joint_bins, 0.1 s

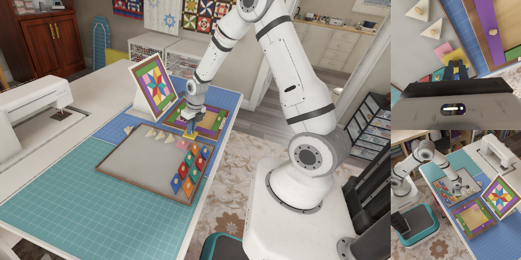R joints 33 40 115 1 25 -8, 462 -261 83, 1 0 -100, -44 -90 0, 12. Torso joints 530. Base. Camera 269 488 662, 18 -78 -59, -94 -31 12

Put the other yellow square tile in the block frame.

136 130 122 128 131 120 0 128 128 128 128
